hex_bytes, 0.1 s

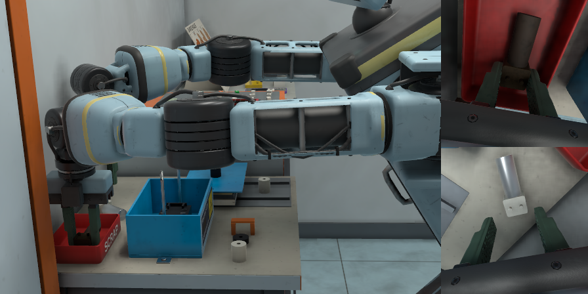R -263 422 1250, -1 100 1, -69 0 -72, 50. L -261 460 1053, 0 100 1, 100 0 -9, 31. Base. Camera 1290, -1 27 96, 100 4 0

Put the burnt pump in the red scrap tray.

8008008008008008008B77FE7FF805800800800FFF800800800
